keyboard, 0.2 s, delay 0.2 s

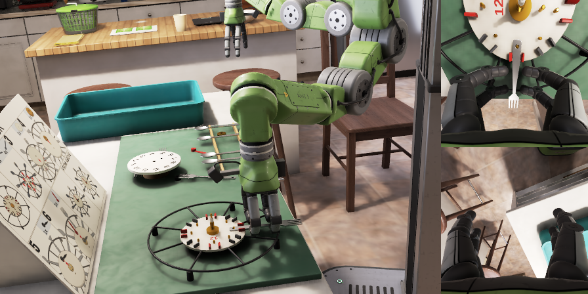R 29 378 1896, 0 100 0, -23 0 -97, 126, tips 18 -74 147, 18 74 147, -18 74 147, -18 -74 147. L 36 512 862, 0 100 0, -10 0 99, 20, tips 18 18 131, 18 -17 130, -18 -17 131, -18 17 131. Base. Camera 1362, -3 37 93, 100 8 0

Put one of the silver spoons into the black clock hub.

L> middle 0 1 -1 ring 0 0 -1
